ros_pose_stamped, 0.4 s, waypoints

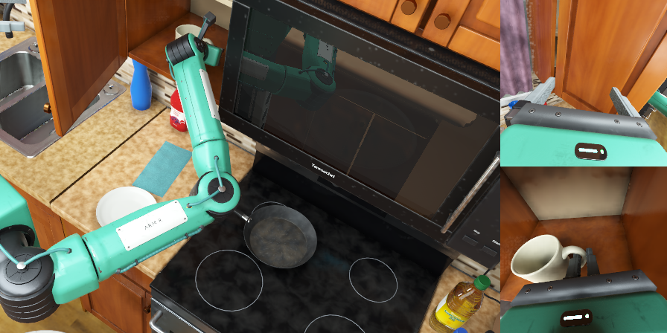R 818 14 1465, 81 29 -51, 34 -94 1, 12. L 415 260 1606, 83 -55 -7, -55 -83 4, 110. Camera -69 -747 2303, 57 36 -74, 65 -74 14
right_pose: {position: {x: 0.8177, y: 0.0144, z: 1.4650}, orientation: {x: -0.855, y: -0.151, z: -0.490, w: 0.082}}
right_gripper: {position: 0.0118}
left_pose: {position: {x: 0.4154, y: 0.2598, z: 1.6063}, orientation: {x: 0.703, y: -0.199, z: 0.649, w: 0.210}}
left_gripper: {position: 0.1100}

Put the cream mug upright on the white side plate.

right_pose: {position: {x: 0.6828, y: 0.0076, z: 1.4618}, orientation: {x: -0.821, y: -0.208, z: -0.511, w: 0.146}}
right_gripper: {position: 0.0001}
left_pose: {position: {x: 0.4149, y: 0.2595, z: 1.6064}, orientation: {x: 0.703, y: -0.199, z: 0.649, w: 0.210}}
